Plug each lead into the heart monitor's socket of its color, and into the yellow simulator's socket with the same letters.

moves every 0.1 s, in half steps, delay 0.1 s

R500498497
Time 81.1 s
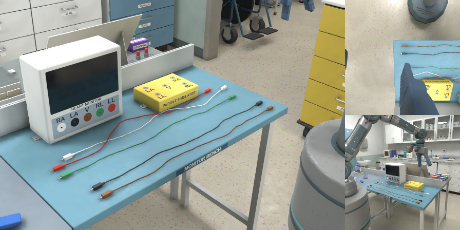C531 R605615612500600500411500455090e618519523

B505500500
B515500500
R497498500 B524500500
B525500500
B516500500
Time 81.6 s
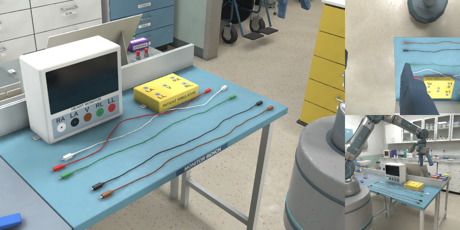C531 R602615619500600500411500455090e616519529

hold
hold
hold
hold
hold
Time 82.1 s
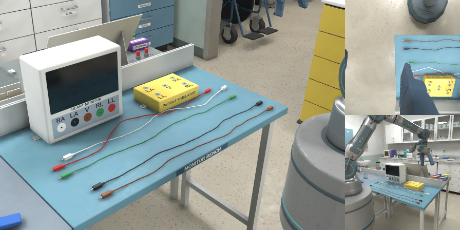C531 R601615620500600500411500455090e614518531

hold
hold
R479498485500494503460
R453500471501488504460
R426500456500480506460
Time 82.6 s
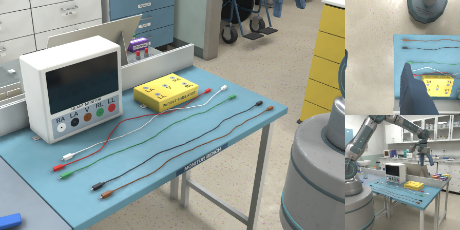C531 R598615619499600499412499452090e614518531

R410500443500474508500
R402502440500470511460
R400502439500470511467
R397502439499468513500
R397502439499468513500
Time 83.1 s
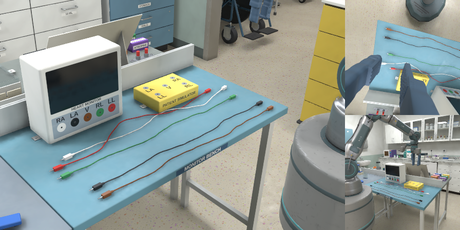C531 R574616606492600499426493433029e608515524

R400500439499468513500
R400500439500470511500
R399502438500470511500
R399502438499468513500
R400502439499468513500
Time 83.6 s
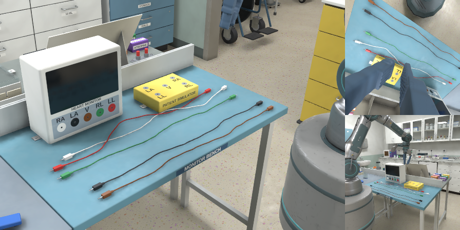C531 R548617590483598495449487415017e601513518

R402502440499470513500
R400502439499470513500
R400500439500468514500
R400500439500468514500
R403500439499468513500
